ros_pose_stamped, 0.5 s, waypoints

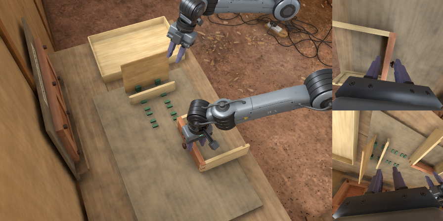R 482 -254 247, 34 9 -93, -55 83 -12, 30. L 534 56 114, 0 0 -100, 100 -1 0, 40. Base. Camera 839 525 1180, -21 -51 -84, -92 39 -1
right_pose: {position: {x: 0.4819, y: -0.2541, z: 0.2466}, orientation: {x: -0.293, y: 0.939, z: -0.009, w: 0.180}}
right_gripper: {position: 0.0297}
left_pose: {position: {x: 0.5335, y: 0.0560, z: 0.1139}, orientation: {x: -0.709, y: -0.705, z: 0.000, w: 0.002}}
left_gripper: {position: 0.0397}
base: {forward: 0.0000, left: 0.0000, turn_left: 0.000}

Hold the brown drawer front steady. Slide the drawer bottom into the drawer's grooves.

right_pose: {position: {x: 0.5435, y: -0.3282, z: 0.2335}, orientation: {x: -0.005, y: 0.985, z: -0.003, w: 0.172}}
left_pose: {position: {x: 0.5327, y: 0.0552, z: 0.1137}, orientation: {x: -0.709, y: -0.705, z: 0.001, w: 0.002}}
base: {forward: 0.0001, left: 0.0000, turn_left: 0.000}
